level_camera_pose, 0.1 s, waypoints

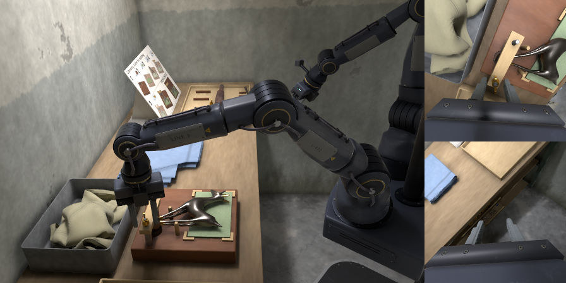R 273 575 1270, -45 85 27, 70 14 70, 50. L -195 605 700, 0 100 1, 97 0 25, 37. Base. Camera 731, -2 49 87, 100 5 0
R568644568455585527570514570050 L451651425500600501597500525037 B500500500

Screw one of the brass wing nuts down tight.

R568644568455585527570515570050 L450649420500600500597500526037 B499500500
